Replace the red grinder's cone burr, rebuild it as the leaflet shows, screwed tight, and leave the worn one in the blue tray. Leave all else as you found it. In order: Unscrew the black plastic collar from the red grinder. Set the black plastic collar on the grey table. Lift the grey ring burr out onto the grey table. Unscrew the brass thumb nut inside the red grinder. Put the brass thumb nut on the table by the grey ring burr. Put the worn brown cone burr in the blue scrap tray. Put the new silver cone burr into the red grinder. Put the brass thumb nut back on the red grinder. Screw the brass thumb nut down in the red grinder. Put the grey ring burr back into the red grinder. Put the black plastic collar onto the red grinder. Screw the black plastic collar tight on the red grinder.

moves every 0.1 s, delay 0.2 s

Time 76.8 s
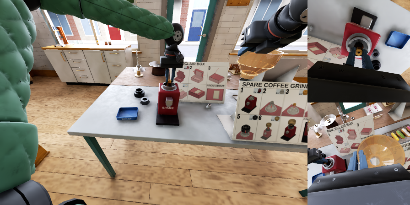C536 R584522357515560578598500481007e680547278 L523564386500600500401500486019e405477349

L499498499500445500500e521477486
L499498499500444500500
L499498499500449500500e524477484
L499498499500469500500
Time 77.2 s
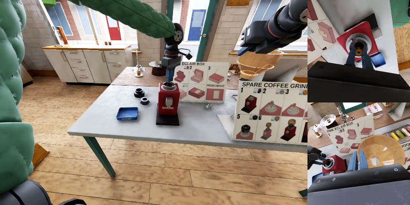C536 R584522357515560578598500481007e680547278 L523564386500600500439500420019e411466341

L499498499500488500500
hold
hold
L499498499500501500513
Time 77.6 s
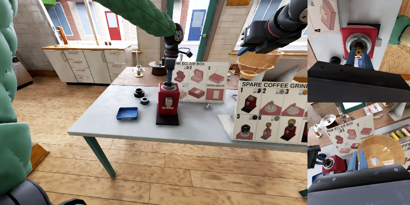C536 R584522358515560578598500481007e680547278 L522564386500600500474500404019e416459336

hold
hold
hold
L498499499500505500500
L498499499500524500500
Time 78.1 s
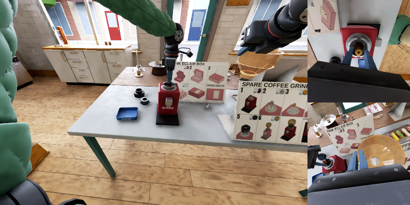C536 R584522357515560578598500481007e680547278 L523564386500600500473500404032e416459336

L498499499500543500500e487526523
L498500500500553499500
L499499499500555499500e488530524
L499499499500555500500
